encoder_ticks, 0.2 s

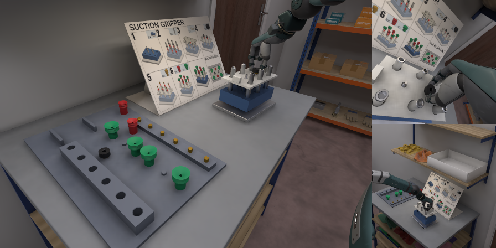R joints 23 10 110 23 0, 557 -195 138, 0 0 -100, 92 -39 0, 10, tips 10 28 125, 20 62 126, 7 45 69. Torso joints 480. Base. Camera 224 507 365, 57 -62 -54, -71 -70 5
2310,2159,3304,2307,2046,10,10,28,125,20,62,126,7,45,69,480,0,0,2048

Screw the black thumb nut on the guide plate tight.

2311,2159,3304,2307,2045,0,21,48,119,19,45,119,7,45,69,480,0,0,2048
